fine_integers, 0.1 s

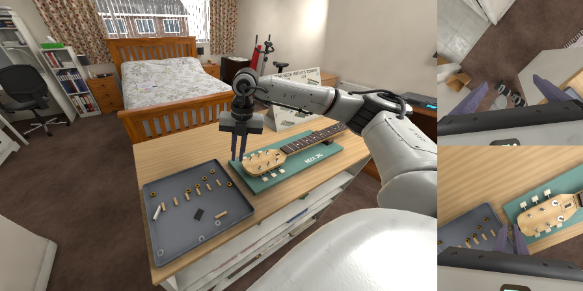R 448 -322 93, 0 0 -100, -65 -76 0, 15. L 439 322 202, -1 0 -100, 74 -68 0, 128. Base. Camera 143 -46 466, 66 -42 -62, -54 -84 0
44785,-32221,9259,-29444,10827,23,1452,43948,32177,20156,-28755,-12653,88,12800,0,0,0

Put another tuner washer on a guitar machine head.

43718,-37587,9259,-29494,10860,32,1237,43945,32176,20161,-28746,-12649,76,12800,0,-3,0
